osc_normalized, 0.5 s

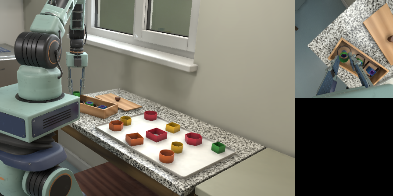R 499 243 82, -1 1 -100, 73 -68 -1, 36. Base. Camera -702 -750 557, 85 43 -31, 47 -88 6

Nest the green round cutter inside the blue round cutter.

[0.005, 0.000, -0.211, 0.000, 0.000, 0.000, 0.56, 0.000, 0.000, 0.000]
